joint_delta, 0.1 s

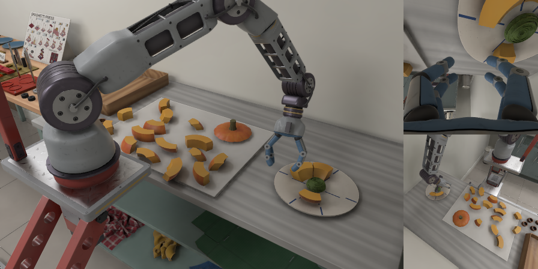R joints 30 62 81 -20 59 64, 647 -348 98, -44 -9 -89, 18 -98 1, 58, tips 18 -38 146, 18 37 147, -18 36 146, -18 -36 146. Torso joints 552. Base. Camera -193 -627 751, 69 49 -54, 57 -82 -2

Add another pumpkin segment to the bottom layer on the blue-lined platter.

R453466564515452509501t500500501i500500500m500501500r500498500 B500500500
